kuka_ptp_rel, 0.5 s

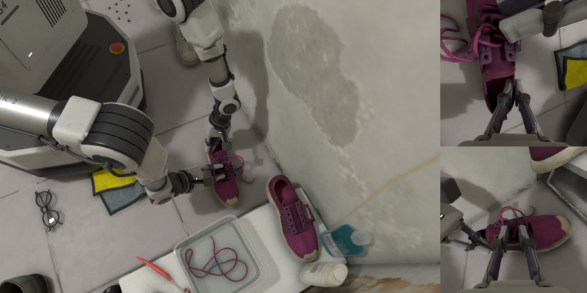R joints 92 -5 93 139 -61 27, 596 -76 96, 59 63 -51, 48 -78 -41, 20. L joints 96 -20 75 52 -30 -88, 539 6 64, -10 -35 -93, -85 -46 26, 4. Torso joints 30. Camera 648 -360 947, -8 40 -91, 95 32 5

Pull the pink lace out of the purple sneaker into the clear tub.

R: PTP_REL {A1 -0.14, A2 -0.11, A3 0.00, A4 0.19, A5 -0.16, A6 -0.05}
R: GRIP(10.0)
L: GRIP(0.4)
